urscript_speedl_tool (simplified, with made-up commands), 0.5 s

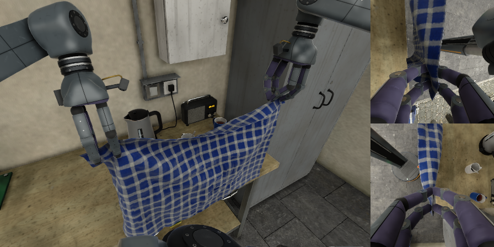R 298 277 552, -18 98 -9, -45 0 89, 0, tips 22 -5 176, 22 7 177, -22 9 176, -22 -10 177. L -187 289 305, 19 91 -36, 44 -41 -80, 0, tips 22 6 177, 22 -13 176, -22 -8 176, -22 5 177. Camera 748, -1 57 82, 100 2 0

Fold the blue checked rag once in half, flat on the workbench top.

right: speedl(in_tool([-0.001, -0.002, 0.003, 0.00, 0.00, 0.00]), a=5)
right: rq_move(255)
right: set_thumb([0.000, 0.000, 0.000])
right: set_index([0.000, 0.000, 0.000])
right: set_middle([0.000, 0.000, 0.000])
right: set_ring([0.000, 0.000, 0.000])
left: speedl(in_tool([-0.011, 0.004, -0.009, -0.03, -0.02, 0.04]), a=5)
left: rq_move(255)
left: set_thumb([0.000, 0.000, 0.000])
left: set_index([0.000, 0.000, 0.000])
left: set_middle([0.000, 0.000, 0.000])
left: set_ring([0.000, 0.000, 0.000])
